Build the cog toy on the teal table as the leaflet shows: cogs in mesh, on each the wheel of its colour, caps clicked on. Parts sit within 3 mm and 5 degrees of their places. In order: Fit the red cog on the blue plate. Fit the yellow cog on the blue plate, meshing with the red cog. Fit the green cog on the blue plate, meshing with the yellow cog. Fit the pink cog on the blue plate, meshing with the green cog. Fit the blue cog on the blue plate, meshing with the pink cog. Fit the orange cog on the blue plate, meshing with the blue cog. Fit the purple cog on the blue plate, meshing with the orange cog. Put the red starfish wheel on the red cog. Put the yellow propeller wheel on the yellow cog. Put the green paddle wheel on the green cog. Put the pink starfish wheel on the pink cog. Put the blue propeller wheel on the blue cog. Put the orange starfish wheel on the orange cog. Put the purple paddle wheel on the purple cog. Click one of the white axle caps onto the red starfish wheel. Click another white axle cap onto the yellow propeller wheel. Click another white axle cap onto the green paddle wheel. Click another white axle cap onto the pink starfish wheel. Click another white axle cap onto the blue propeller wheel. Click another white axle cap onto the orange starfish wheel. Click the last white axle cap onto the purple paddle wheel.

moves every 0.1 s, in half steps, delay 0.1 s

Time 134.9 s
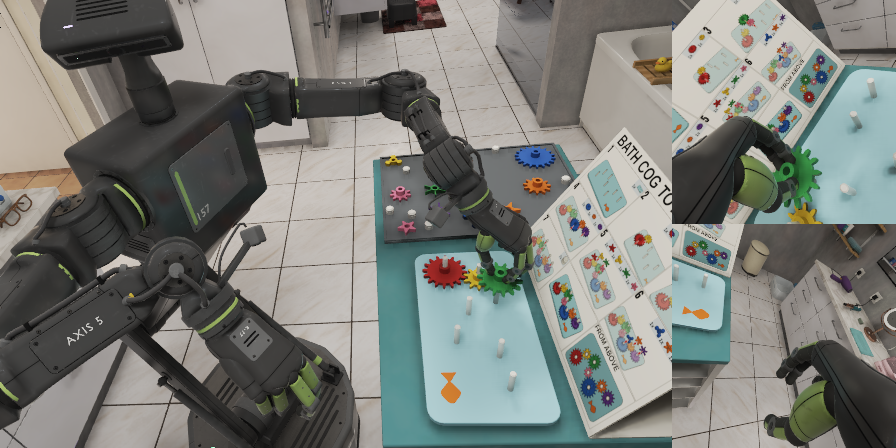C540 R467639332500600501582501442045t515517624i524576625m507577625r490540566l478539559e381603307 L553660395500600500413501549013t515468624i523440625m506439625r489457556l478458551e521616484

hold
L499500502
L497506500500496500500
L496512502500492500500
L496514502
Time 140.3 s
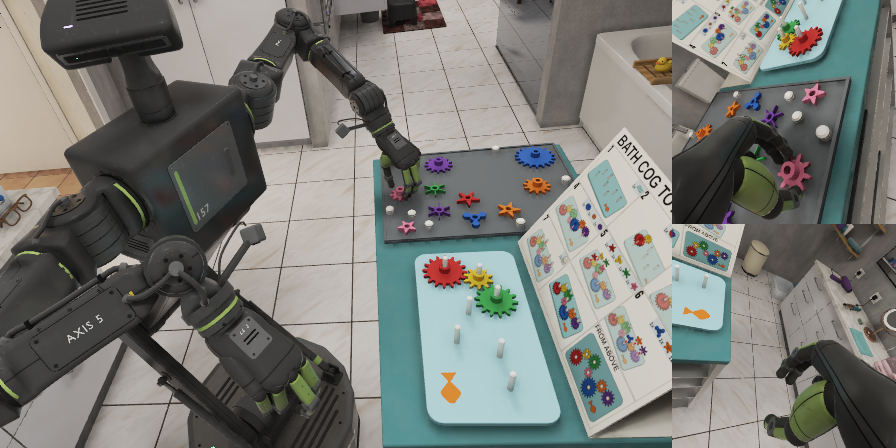C540 R467639333500600501582501442045t515517624i524576625m507577625r490540566l478539559e381604307 L518677486500600501432500573032t515477624i524430625m506430625r490460566l479461560e459601560

Lt500492500i500505500m500505500
Lt500497500i500503500
L498496499t500501500i500501500m500501500
L500488497t501494498i499503499m500503499r500500499l500500499
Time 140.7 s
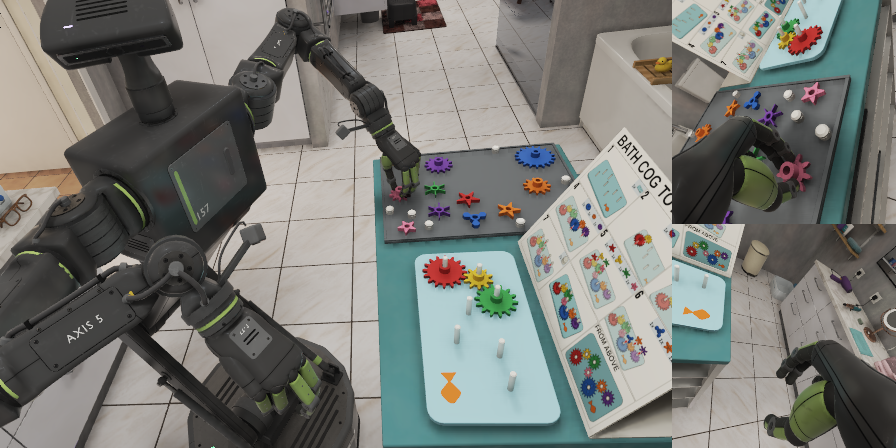C540 R467639333500600501582501442045t515517624i524576625m507577625r490540566l478539559e381604307 L518677486500600501432500573017t515469625i524437626m506438626r490460566l479461560e460601560

L502478494t502485495i499506498m500506497r500500497l500500497
L505466474500502500500t502480493i499508497m500509496l501500497
L510460449t502482494i499509497r500500497
L515464423499502502500i498510496m499509496r500500497l501499497
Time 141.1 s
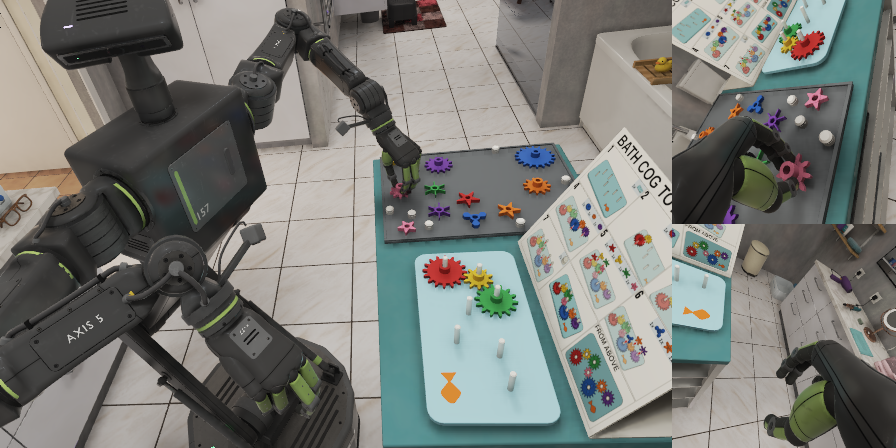C540 R467639333500600501582501442045t515517624i524576625m507577625r490540566l478539559e382604307 L518673484500600500432500573014t515467624i524438625m506439625r490460564l479461557e460601560

L520470404500502500500i498510497
L522474395500504500500r500500497l500500498
L523478393m500508497r500499497l500500498
L523480391500502500500
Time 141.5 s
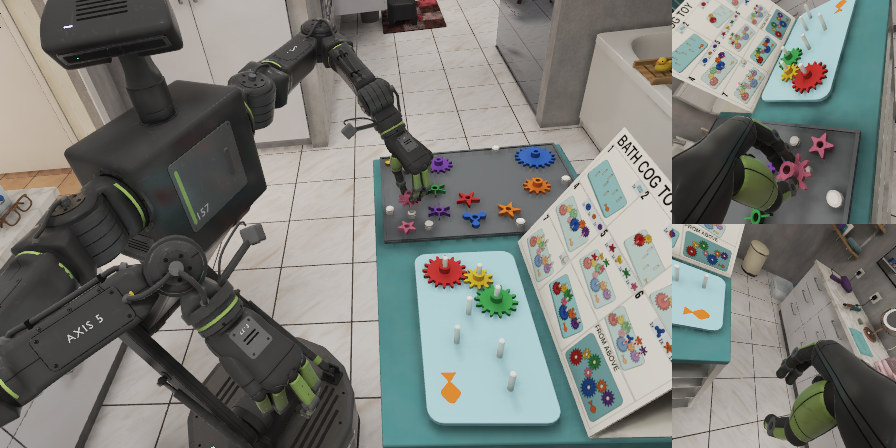C540 R467639333500600501582501442045t515517624i524576625m507577625r490540566l478539559e382604307 L522666464500600500434500575013t515467624i523438625m506440624r490460560l479460554e479608553

L520482391e602526413
L520482391498504499500t501482494r500499498l500499498e590514408
L522480392e580510402
L520480394501502498500e571514398
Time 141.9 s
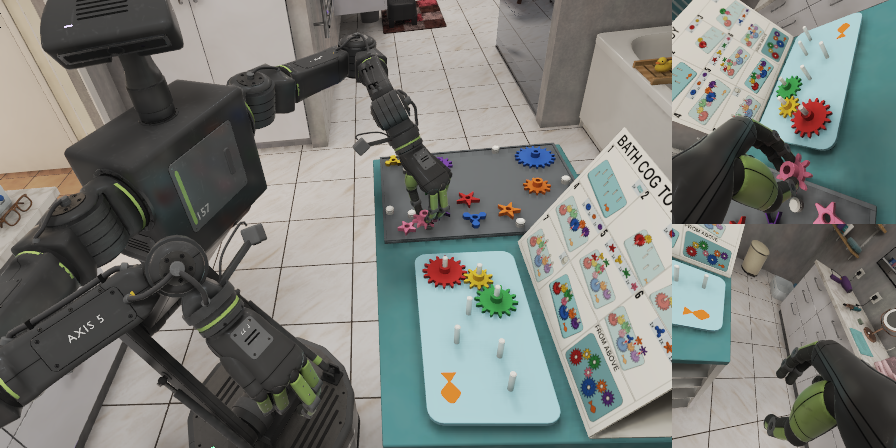C540 R467639332500600501582501442045t515517624i524576625m507577625r490540566l478539559e382604307 L528662441499600500435500576013t515467624i523438625m506440625r490459558l479460552e501614535

L520480394501502498500t501483494r500499499l500499499e561508398
L519482395498504499500e549506393
L519480395e539502396
L521482396498502499500r499499500
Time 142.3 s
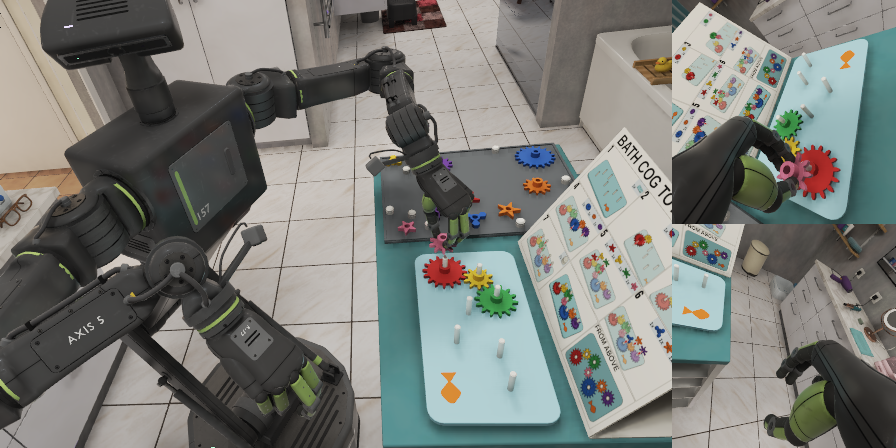C540 R467640332500600501582501442045t515517624i524576625m507577625r490540566l478539559e381604307 L533659417499600501437499577013t515467624i523438625m506440625r490458556l478458551e515615513

L521488399498502499500
L517498411498502499500
L513510429498502499500
L509518459
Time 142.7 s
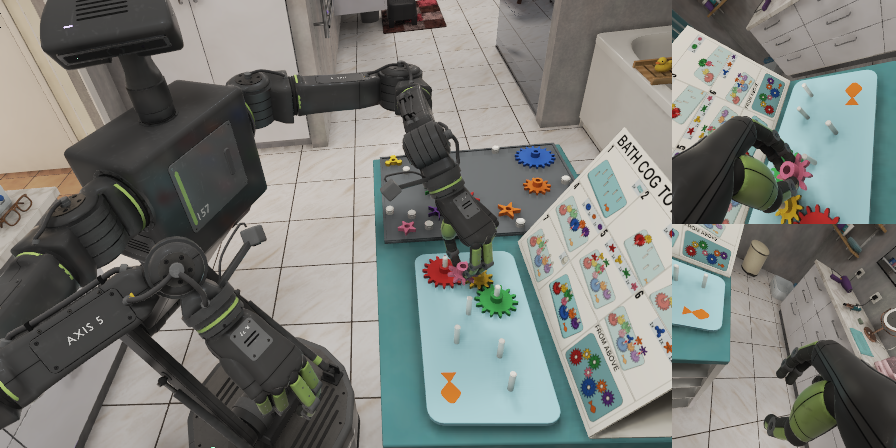C540 R467639332500600501582501442045t515517624i524576625m507577625r490540566l478539559e381604307 L538657396499600500438499578013t515467624i523438625m506440625r490457556l478458551e521616491

L504518485
L500510500
hold
hold
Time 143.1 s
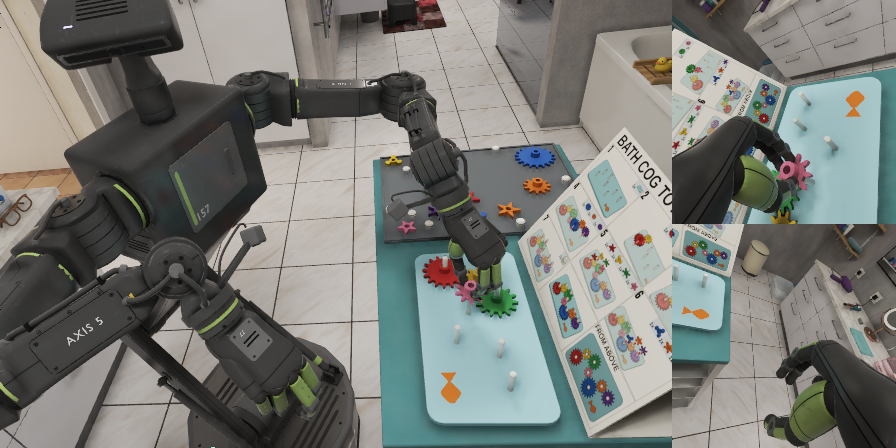C540 R467639332500600501582501442045t515517624i524576625m507577625r490540566l478539559e381604307 L539660389499600500438499579013t515467624i523438625m506440625r490457556l478458551e521618486

hold
L501506506498514499500
L502512507498526499500t500483495
L502514507498520499500
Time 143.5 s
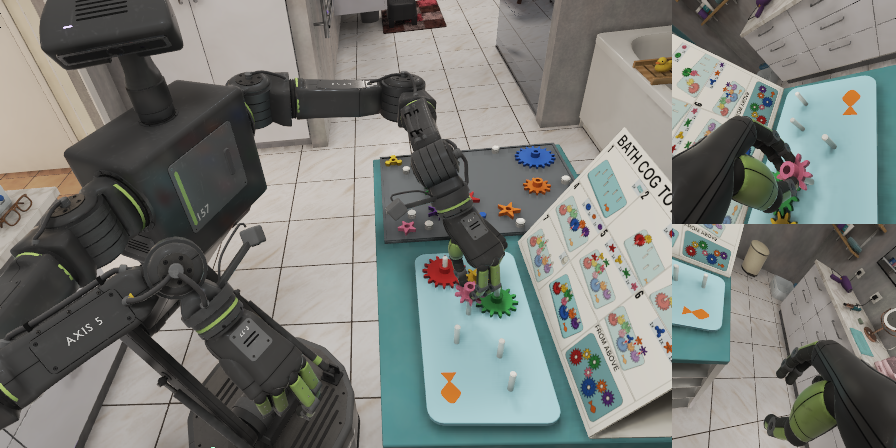C540 R467639332500600501582501442045t515517624i524576625m507577625r490540566l478539559e381604307 L539662390500600500444500583013t515467624i523438625m506440625r490457556l478458551e521618486

L499514504
L498516503
L498520503t500490497i499506498m500505498r500499499
L498524503e500504497
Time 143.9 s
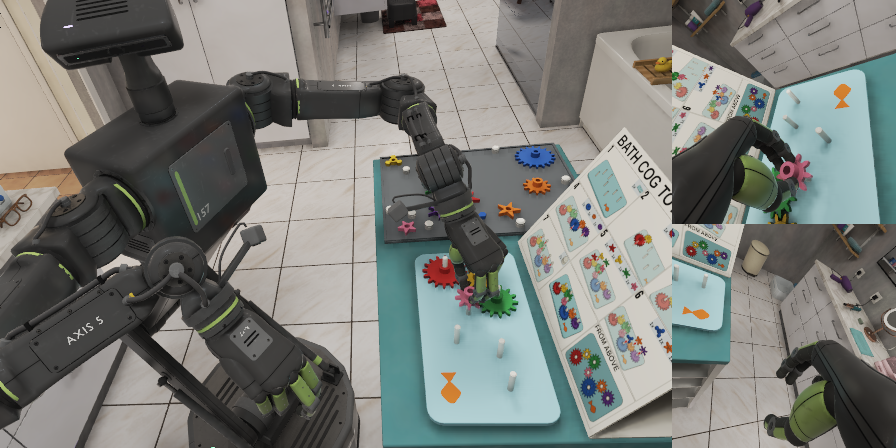C540 R467639332500600501582501442045t515517624i524576625m507577625r490540566l478539559e381604307 L539665390500600499449501586013t515467624i523439625m506440625r490457556l478458551e520620488

L500528503m500504498
L500528503500500500500t500490497
L498526503i500506498
L498518503t500489497m500505498
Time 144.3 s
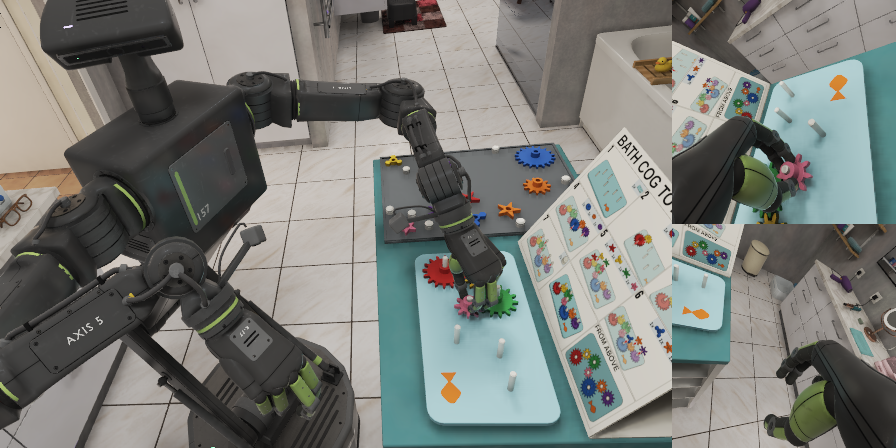C540 R467639332500600501582501442045t515517624i524576625m507577625r490540566l478539559e381604307 L539672390500600499449500586014t514468624i523438625m506439625r490457556l478458550e520622488

L499512502m500506498
L499508502t501488496
L499506502
hold
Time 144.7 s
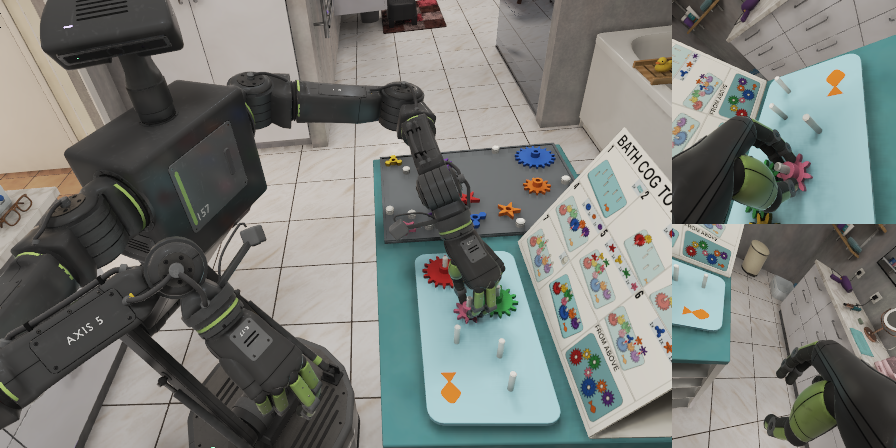C540 R467639332500600501582501442045t515517624i524576625m507577625r490540566l478539559e381604307 L539675390500600499449501586014t514468624i524439625m507439625r490457556l478458550e520624488

hold
hold
Lt501494499i499503499m500503499
Lt500500501i500501500m500501500
Lt500502500i500498500m500498500
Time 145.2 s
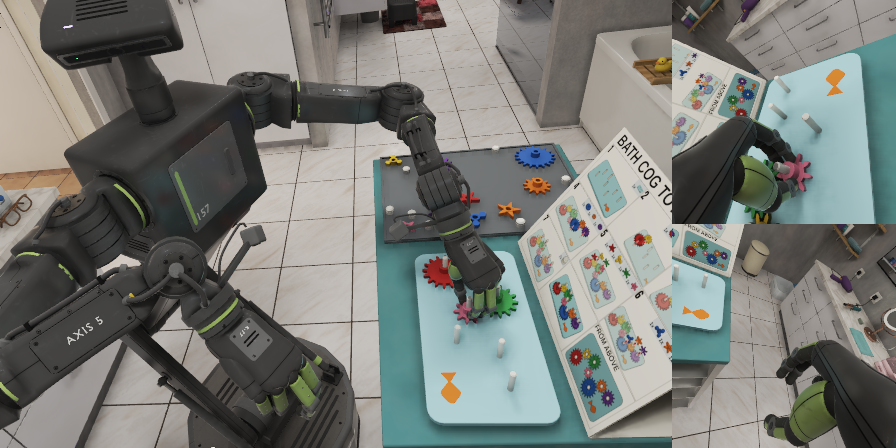C540 R467639332500600501582501442045t515517624i524576625m507577625r490540566l478539559e381604307 L539675390500600499449501586015t514469624i524439625m507439625r490457556l478458550e520624488

L498496503t500504499i500496500m500496500
L498488503t500510499i500489500m500488500r500501502l500501501
L501476506t501520500i500480500m500477500r501504504l501502505
L506458512500498500500t501516501m500482500r500501505l500501504
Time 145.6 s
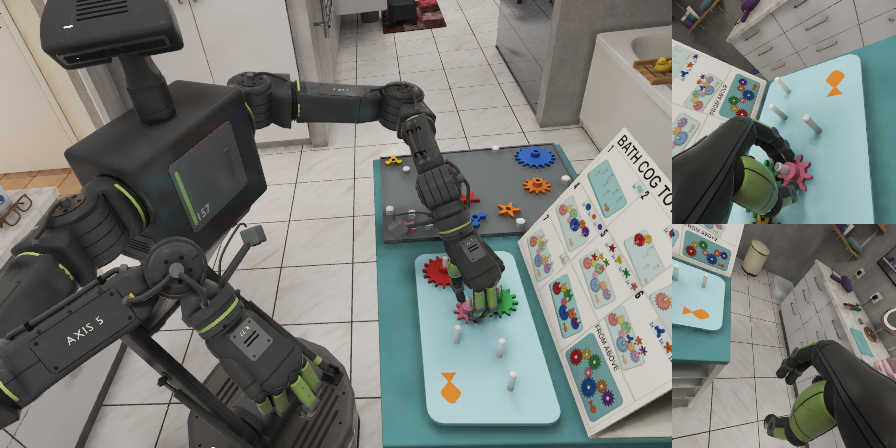C540 R467639332500600501582501442045t515517624i524576625m507577625r490540566l478539559e381604307 L539674390500600499449501586031t514476624i524430625m507430625r490458557l478459551e520624488

L513444523500494500500i499490500m499491500r500501503l501502504
L527446550500488500500t500503500r500499504l501501504
L539458574500482500500l501501504
L549476590500478500500r500499503e491480569
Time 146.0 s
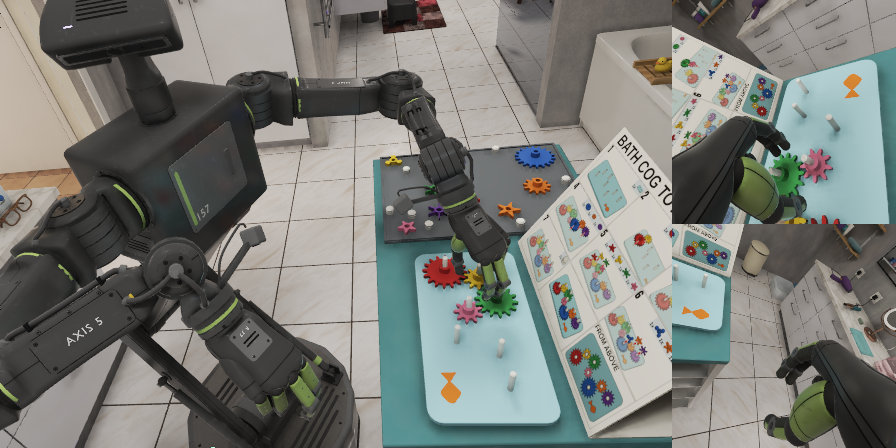C540 R467640332500600501582501442045t515517624i524576625m507577625r490540566l478539559e381604307 L543663398500600500443501582057t515489624i524417625m506417626r490459562l479461557e520620493

L552492595500478503500r500500502
L552502595502478501500l500500501
L552506592500478500500r500501501
L552506592500478500500r500501501
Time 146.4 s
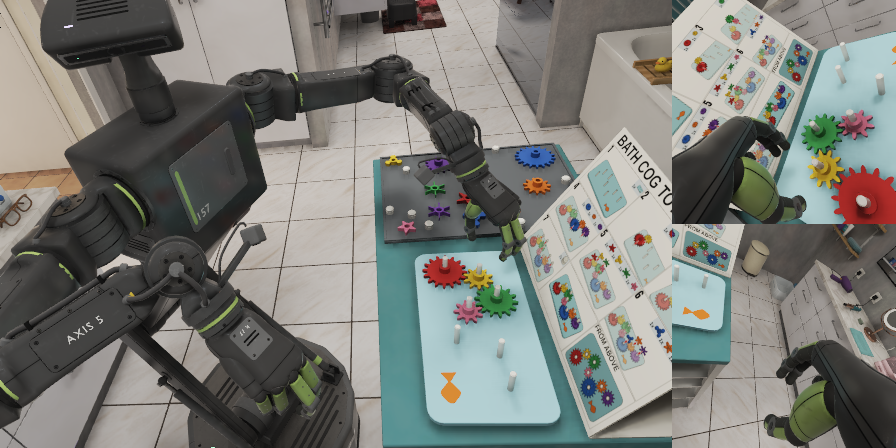C540 R467639332500600501582501442045t515517624i524576625m507577625r490540566l478539559e381604307 L554662418500600500431500572058t515489624i524417625m506417626r490459565l479461559e517617508

L552506595500476500500
L552506595501476498500
L551506594501478498500e478494544
L552508592500478500500e479490539
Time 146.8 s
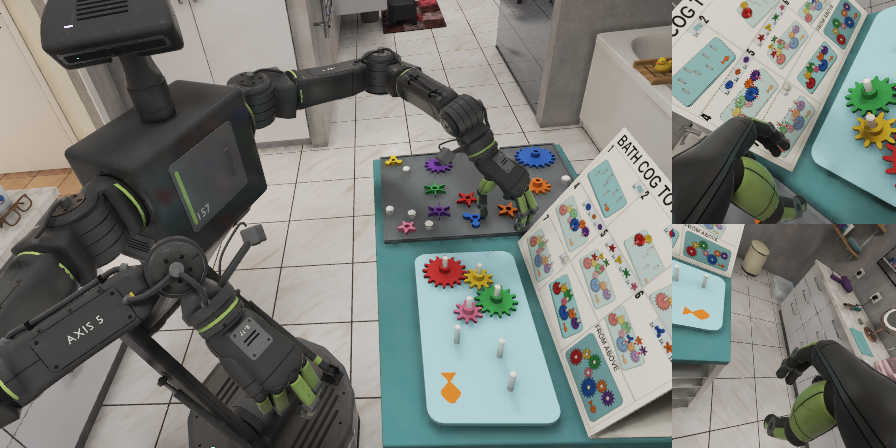C540 R467639332500600501582501442045t515517624i524576625m507577625r490540566l478539559e381604307 L566664438500600500419500559058t515489624i524417625m506417626r490460566l479461560e512617520

L552506592500476500500
L551506594500476500500
L551506594501476498500
L551506594501478498500
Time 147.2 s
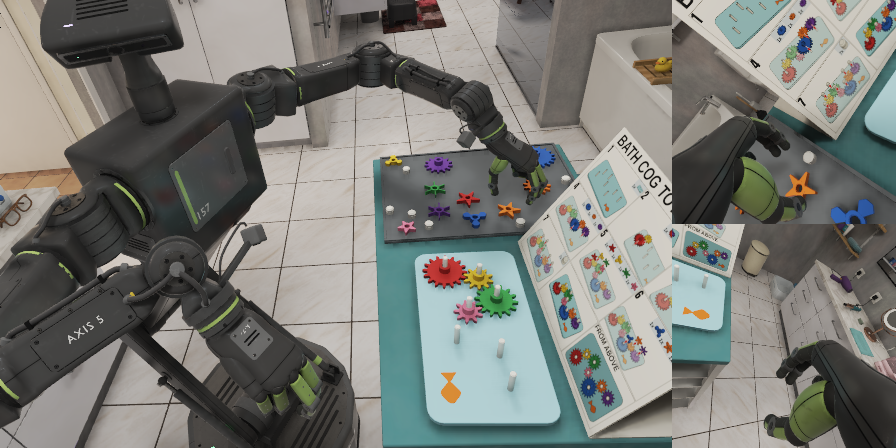C540 R467639332500600501582501442045t515517624i524576625m507577625r490540566l478539559e381603307 L577666458500600499410500544058t515489624i524417625m506417626r490460566l479461560e507616528

L552506592500478500500
L551506591500476500500
L551506594501476498500
L551504594501478498500
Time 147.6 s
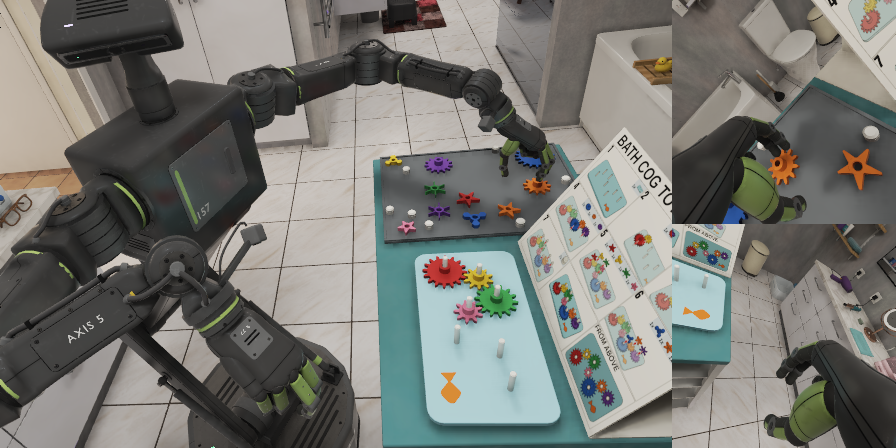C540 R467639332500600501582501442045t515517624i524576625m507577625r490540566l478539559e381603307 L588668479500600499404500527058t515489624i524417625m506417626r490460566l479461560e504616532

L551504591501478498500e501494498
L549506590501476498500
L549504590501476498500
L542508576500480500500
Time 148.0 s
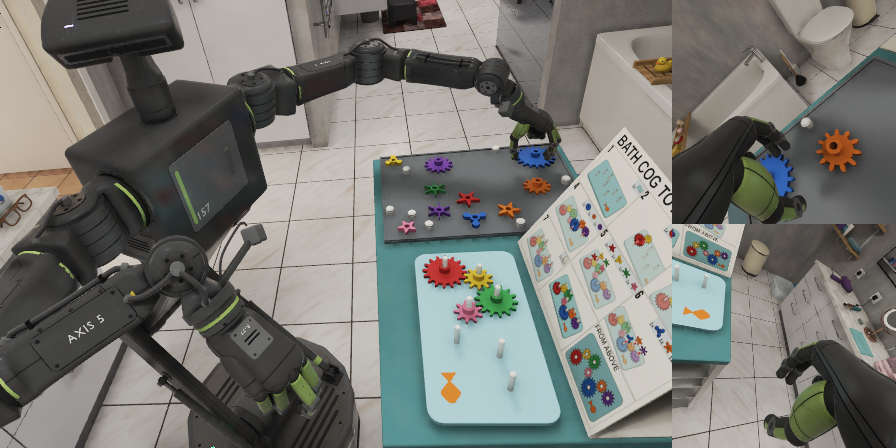C540 R467639333500600501582501442045t515517624i524576625m507577625r490540566l478539559e381604307 L599669499500600500401500511058t515489624i524417625m506417626r490460566l479461560e504615531

L534508560501486498500
L520508539501490498500
L509508520501494498500
L503504510
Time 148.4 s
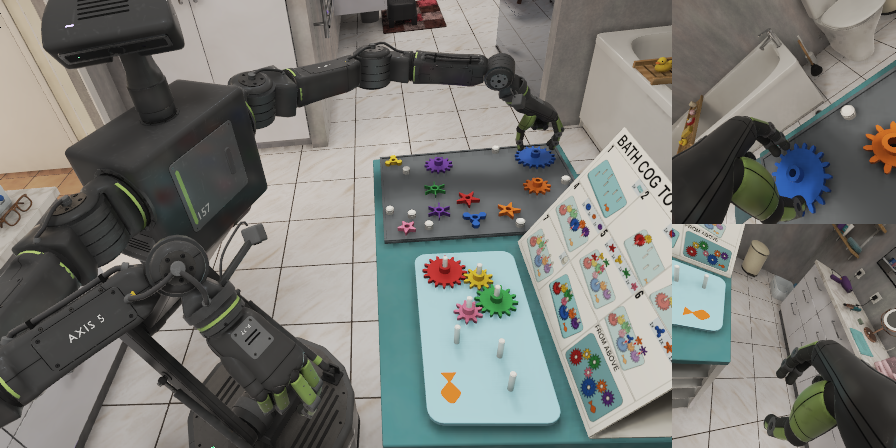C540 R467639333500600501582501442045t515517624i524576625m507577625r490540566l478539559e381604307 L606672511500600499400500501058t515489624i524417625m506417626r490460566l479461560e507617528

hold
hold
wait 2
L497496498
L497496495
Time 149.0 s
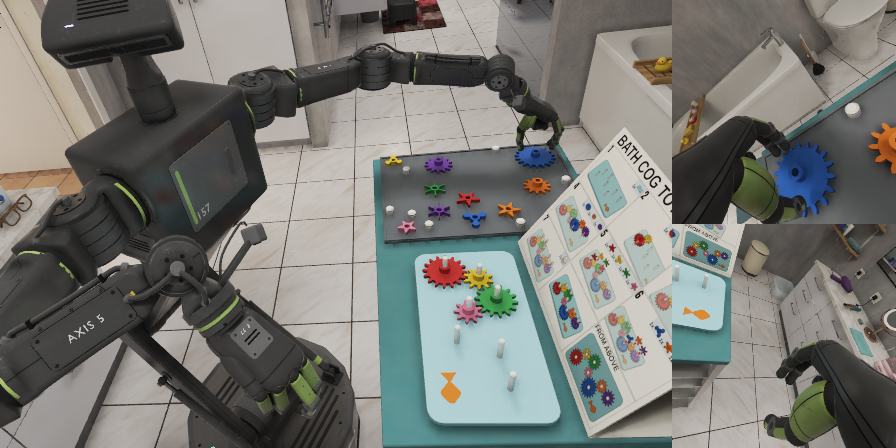C540 R467639333500600501582501442045t515517624i524576625m507577625r490540566l478539559e381604307 L606673511500600500400500500058t515489624i524417625m506417626r490460566l479461560e507617527

hold
hold
hold
L496510499t500489500i500511500m500511500
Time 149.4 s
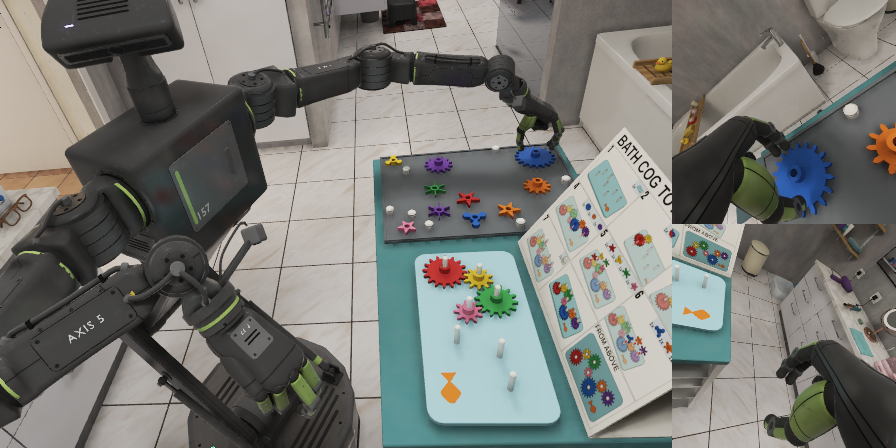C540 R467639333500600501582501442045t515517624i524576625m507577625r490540566l478539559e381604307 L606672511500600500400500500058t515489624i524417625m506417626r490460566l479461560e507617527

L496522499t500488500i500512500m500512500
L496520499t500489500i500512500m500513500
L497508500t500490500i500513500m500513500
Lt500490500i500512500m500511500
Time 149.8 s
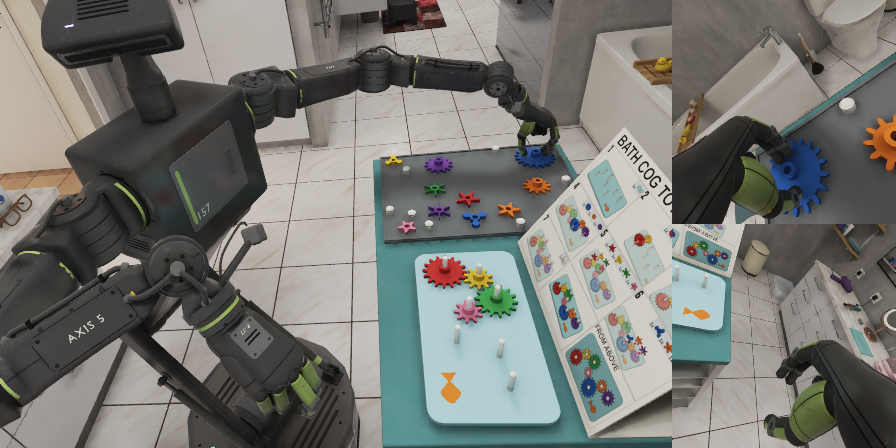C540 R467639333500600501582501442045t515517624i524576625m507577625r490540566l478539559e381604307 L606676511500600500400500500032t515477624i524430626m506430626r490460566l479461560e507619527

Lt500491500i500506500m500506500
Lt500496500i500503500m500503500
L498496499t500498499i500503499m500503499
L498488499t501491497i499507498m500506497r500500498l500499498
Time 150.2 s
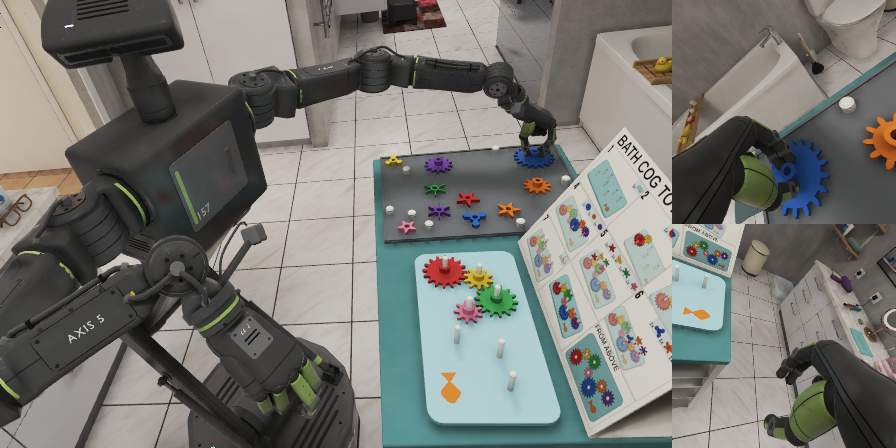C540 R467639333500600501582501442045t515517624i524576625m507577625r490540566l478539559e381604307 L606676511500600500400500500017t515470625i524438626m506438626r490460566l479461560e507619527

L495474496t502484495i498510497m500509496r500500497l501500497
L490458484500502500500t502483494l501499497
L480446467500504500500t502482494i498510497r500500497l501499497
L465450441500506500500r500500497
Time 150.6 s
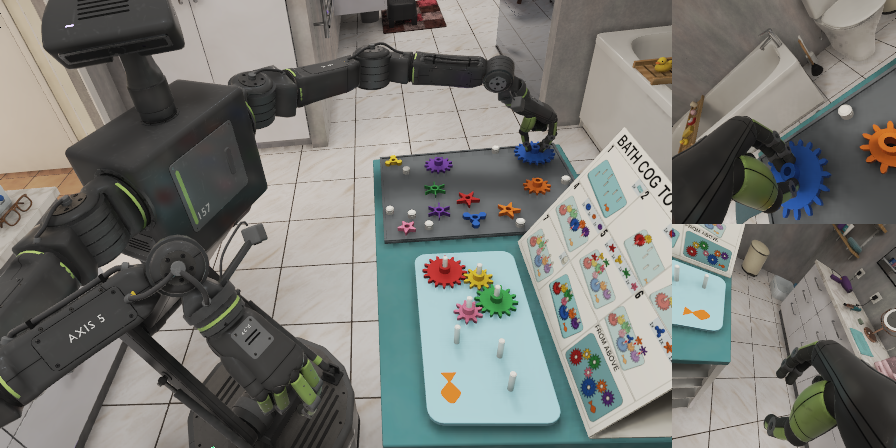C540 R467639333500600501582501442045t515517624i524576625m507577625r490540566l478539559e381604307 L604671508500600500400500501013t515469624i523439626m506441625r490460563l479461556e507617528

L451460420500510500500t501484495l500500498
L445474408500512500500t501485495i499509496r500500497l500500498e493484512
L445484405499512502500t501486496i499509497m500506497l500500498
L444488403499512502500t501487496i499508497r500499497l500499498
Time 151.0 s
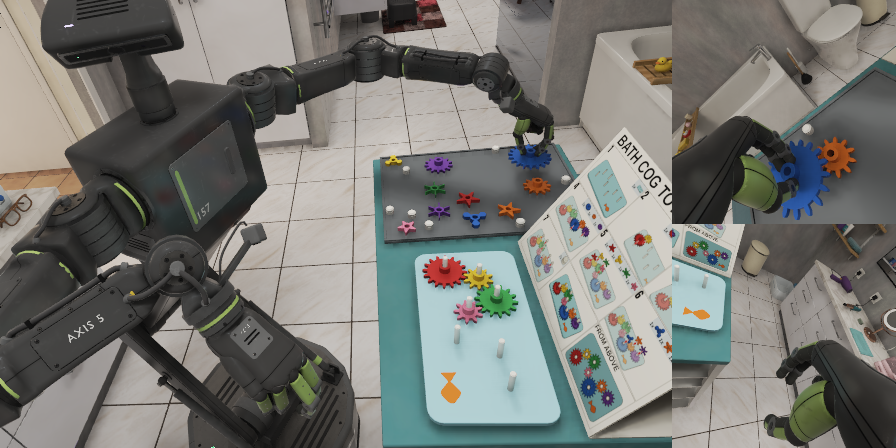C540 R467639333500600501582501442045t515517624i524576625m507577625r490540566l478539559e381603307 L595664491501600500400501509013t515469624i524440625m506441625r490460559l479460554e504614532

L444488403499512502500l500499498
L443488404500512500500
L443490404500512500500t501486495r499499499l500499499
L443490404499512502500t502485495
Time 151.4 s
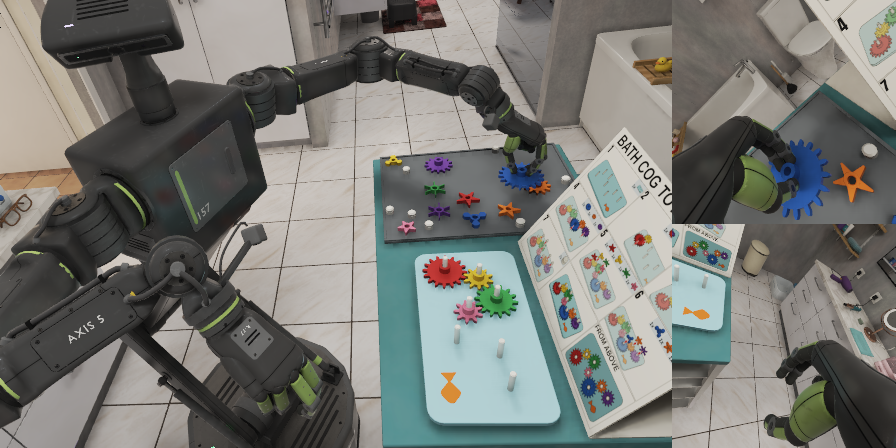C540 R467639332500600501582501442045t515517624i524576625m507577625r490540566l478539559e381603307 L583662470501600500402501517014t515469624i524440625m507441625r491459557l479459551e505614530

L443490404499512502500i498509497r499499499e522500466
L445488405500512500500t502483495i498510497m499507497r500498499e523494465
L445488405500512500500
L442490406502512501500
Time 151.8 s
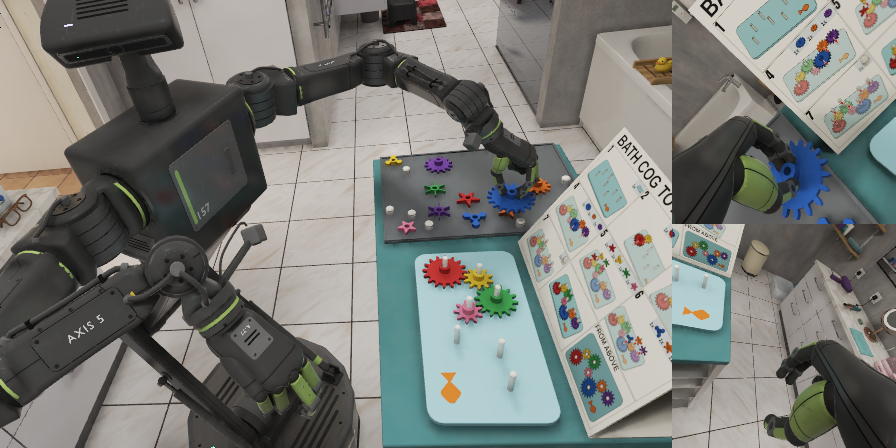C540 R467640332500600501582501442045t515517624i524576625m507577625r490540566l478539559e381603307 L572660449501600500403501526013t515468624i524440625m506441625r490457556l478458551e510614524

L443488404499512502500
L445490405499512502500
L445490405500512500500t501485495i499509496m500506497
L445488405500512500500t501486496i499509497
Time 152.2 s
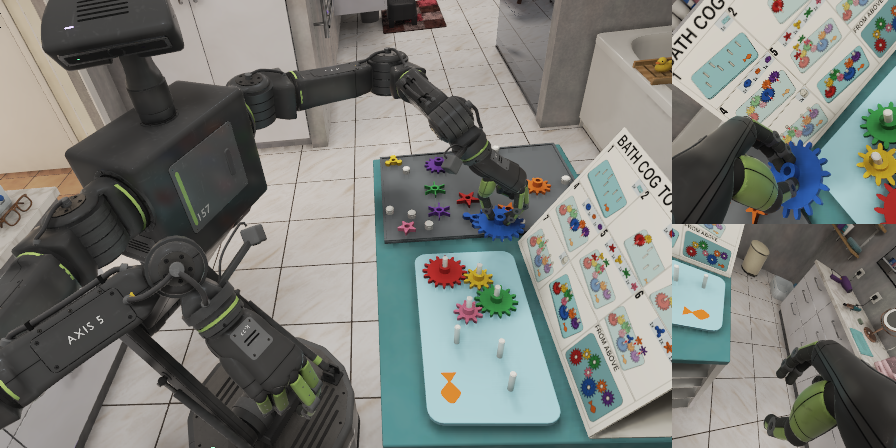C540 R467639332500600501582501442045t515517624i524576625m507577625r490540566l478539559e381604307 L560658428500600500406500534013t515468624i524439626m506441625r490457556l478458551e515615512

L444490407500512500500m500506498e520494426
L444490407500512500500t501485495i498509497
L445490405500512500500
L445490405500512500500
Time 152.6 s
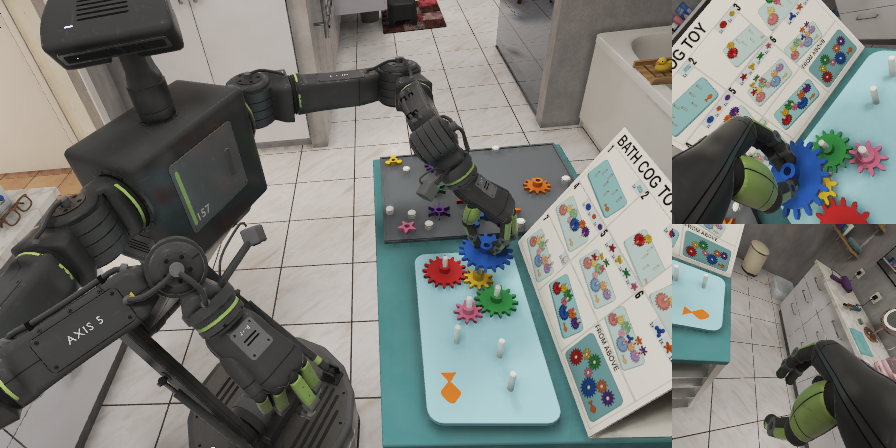C540 R467639332500600501582501442045t515517624i524576625m507577625r490540566l478539559e381604307 L549657407500600501410499543013t515469624i524440625m506441625r490457556l478458551e520615497

L444488407498512499500t502486496
L445492408498512499500e497496416
L447496412500512500500e493494415
L456506424500510500500t501487496i498508497e490500426
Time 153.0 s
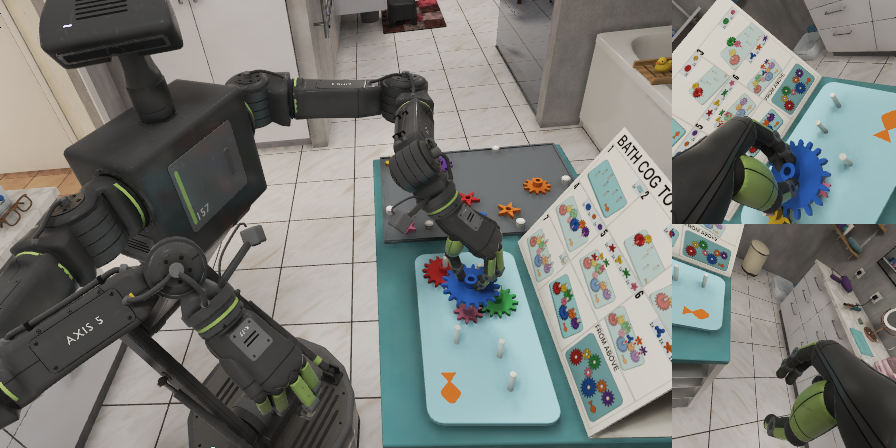C540 R467639332500600501582501442045t515517624i524576625m507577625r490540566l478539559e381603307 L537655386500600501414500551013t515469624i524440625m506441625r490457556l478458551e521615478

L463518443497508500500t501488496m500505497e489510443
L478520467
L490518487t501487496
L497510500500502500500t502483495i499509497m499506498
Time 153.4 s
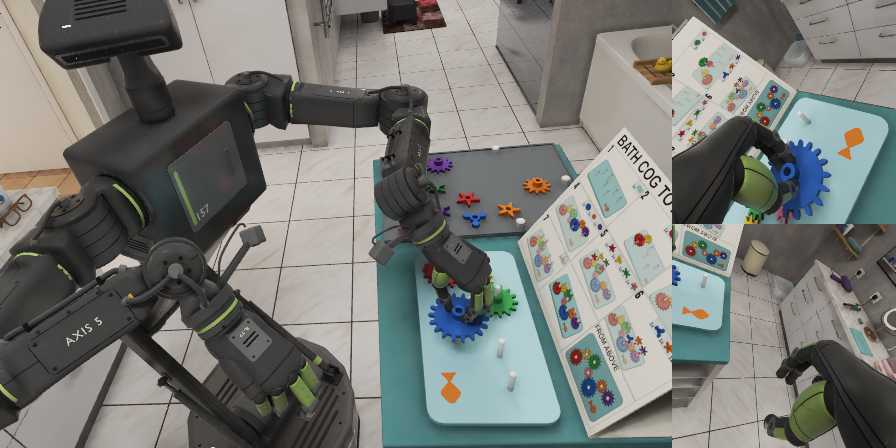C540 R467639332500600501582501442045t515517624i524576625m507577625r490540566l478539559e381603307 L531659375500600500416500555014t515469624i523440625m506441625r490457556l478458551e519616466

Li499510497m499507498
L499498502500500500500t502481494m500508497
L499498502t502482494i498511496
Lt502484495m500507497
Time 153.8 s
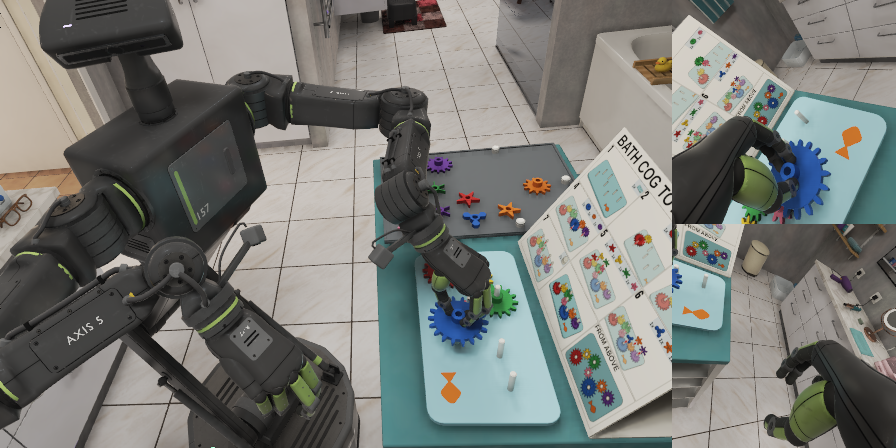C540 R467639332500600501582501442045t515517624i524576625m507577625r490540566l478539559e381603307 L531660374500600500417500555013t515468624i524440625m506441625r490457556l478458551e519616465

Lt501485495i498510496
L501498506t501486495i498509497m499506497
L502498507t501487496m500506498
Lt502486496
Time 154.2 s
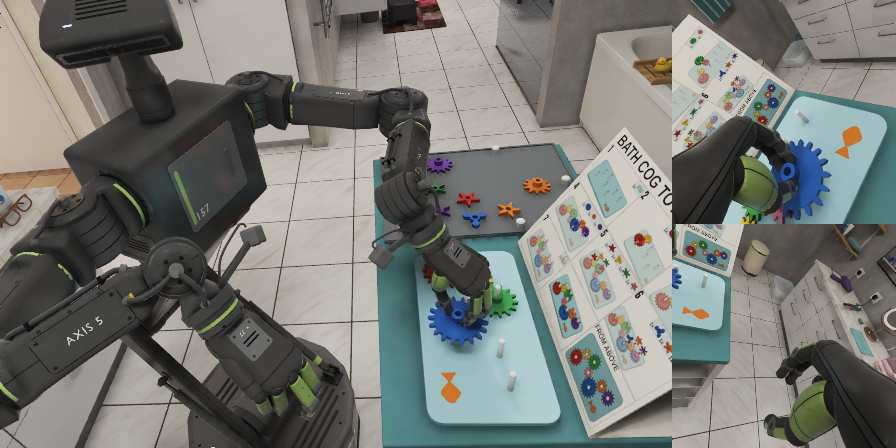C540 R467639332500600501582501442045t515517624i524576625m507577625r490540566l478539559e381603307 L531660375500600500417500555013t515469624i524440625m506441625r490457556l478458551e519617465

Lt502483495i498510497m500507497
Lt502484495
Lt502485496i498509497m499506497
L498500503t502487496i498508497m499505498
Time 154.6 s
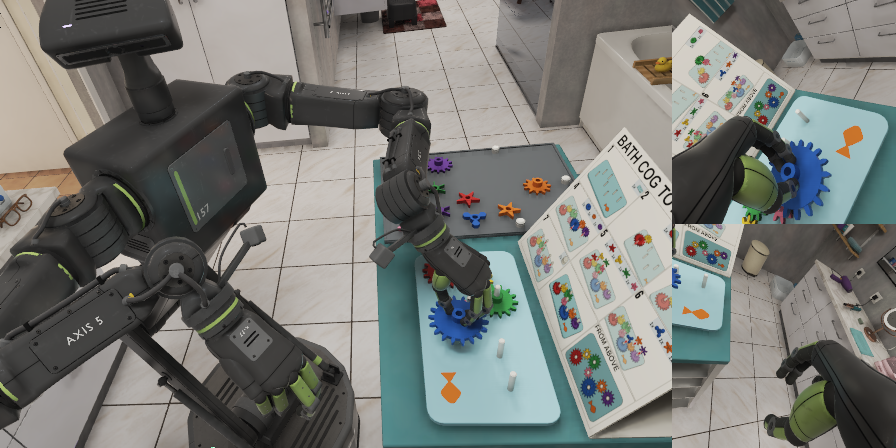C540 R467639332500600501582501442045t515517624i524576625m507577625r490540566l478539559e381603307 L531660375500600500417500555013t515469624i524440625m506441625r490457556l478458551e519617466

L498506503500504500500
L500512503500506500500t501488496m500504498
L500514503t501487496
L500516503500502500500t501486496i499509497m500505498
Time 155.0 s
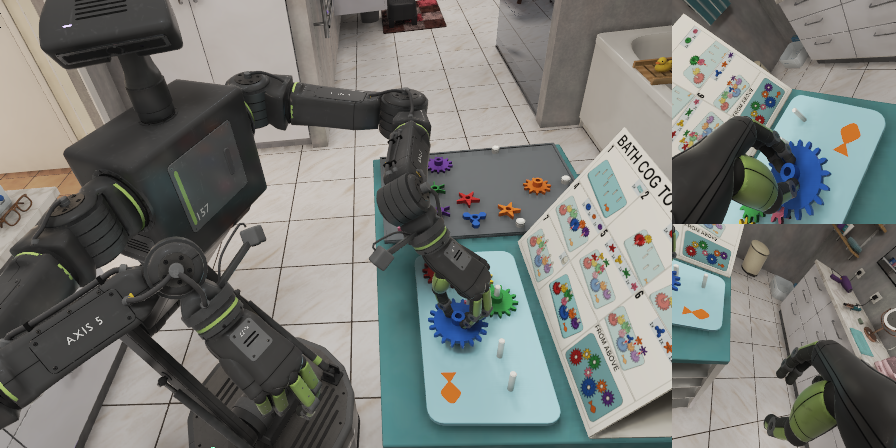C540 R467639332500600501582501442045t515517624i524576625m507577625r490540566l478539559e381603307 L531662375500600500418500557014t515469624i524440625m506441625r490457556l478458551e519618466

L498516503t502483495i498510497m500506497
L498520503m500507497
L498526503
L499530504t501485495m500506497
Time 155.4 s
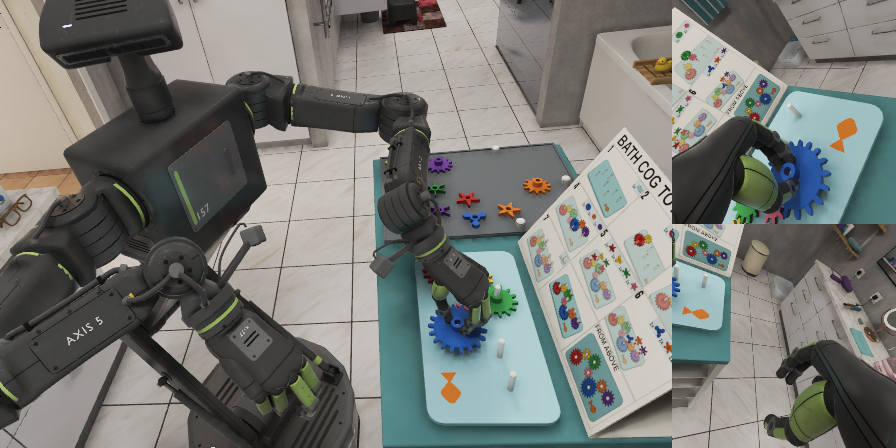C540 R467639332500600501582501442045t515517624i524576625m507577625r490540566l478539559e381603307 L531667375500600501418499558013t515469624i523440626m506441625r490457556l478458551e519620466

L499526504t501486496m500505498
L499522504t501487496i499509497
L499516502
L499512502t501488497
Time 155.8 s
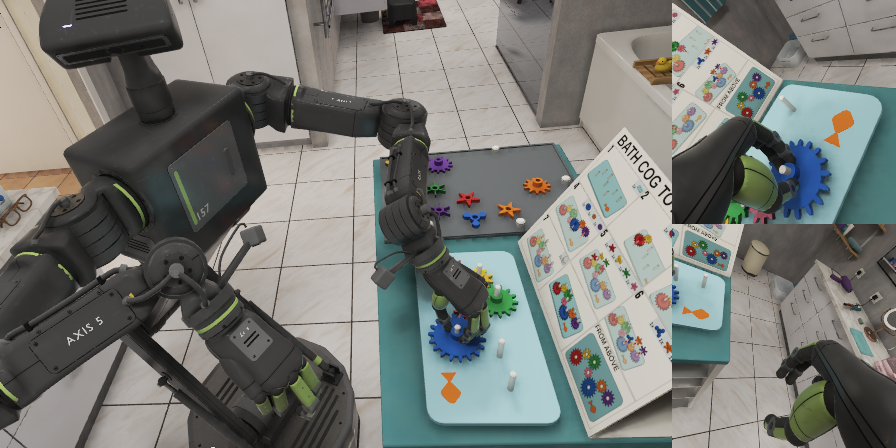C540 R467639332500600501582501442045t515517624i524576625m507577625r490540566l478539559e381603307 L531673375500600501418500558013t515469624i524440626m506441625r490457556l478458551e518623467

L498508503
L499506504t501489497i499508497m500504498
hold
Lt500490497i499507498
